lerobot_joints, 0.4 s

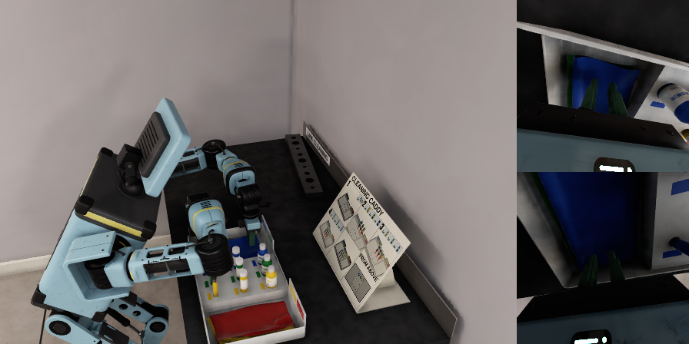R joints 131 11 -93 118 -82 84 -84, 342 18 48, -1 1 -100, 19 -98 -1, 20. L joints 129 20 -94 92 -83 88 -97, 518 52 49, 0 0 -100, 19 -98 0, 20. Torso joints 346. Base. Camera 478 -1349 1216, 4 85 -53, 100 -6 -2
{"right_j1.pos": 131.4, "right_j2.pos": 10.9, "right_j3.pos": -93.2, "right_j4.pos": 118.3, "right_j5.pos": -81.8, "right_j6.pos": 83.7, "right_j7.pos": -84.3, "right_grip.pos": 18, "left_j1.pos": 128.5, "left_j2.pos": 19.6, "left_j3.pos": -94.4, "left_j4.pos": 92.0, "left_j5.pos": -83.1, "left_j6.pos": 87.9, "left_j7.pos": -97.3, "left_grip.pos": 18, "t1.pos": 345.6, "forward.pos": 0.0, "left.pos": 0.0, "turn_left.pos": 0.0}

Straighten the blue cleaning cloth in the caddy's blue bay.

{"right_j1.pos": 129.0, "right_j2.pos": 10.7, "right_j3.pos": -95.7, "right_j4.pos": 118.6, "right_j5.pos": -85.4, "right_j6.pos": 82.1, "right_j7.pos": -83.7, "right_grip.pos": 18, "left_j1.pos": 126.6, "left_j2.pos": 19.7, "left_j3.pos": -96.0, "left_j4.pos": 92.6, "left_j5.pos": -85.1, "left_j6.pos": 85.6, "left_j7.pos": -96.9, "left_grip.pos": 18, "t1.pos": 345.1, "forward.pos": -0.1, "left.pos": -0.2, "turn_left.pos": 0.0}
